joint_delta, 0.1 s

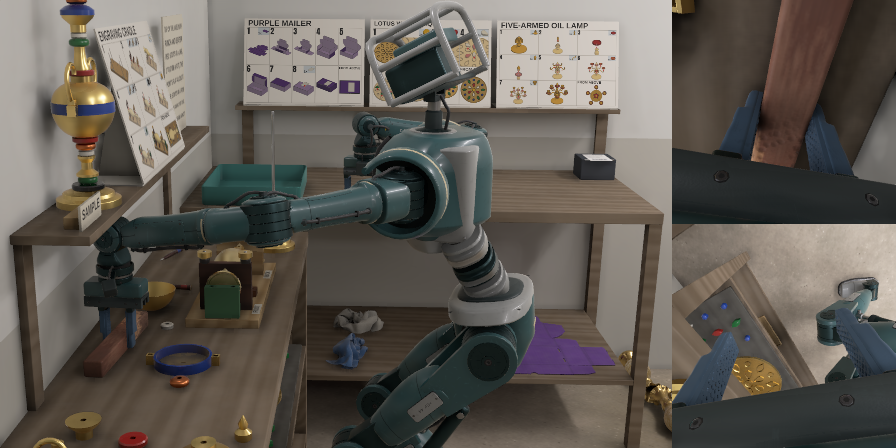R joints 106 99 -95 131 -85 100 122, 280 -400 860, -1 -1 -100, -100 -1 1, 84. L joints 90 57 -101 58 -85 81 -79, 532 495 767, 0 1 -100, 99 17 0, 36. Torso joints 251. Base. Camera -309 1916 1420, 27 -93 -25, -96 -28 1

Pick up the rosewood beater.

R503499506499505507486462 L508508501515495501513464 B500500500
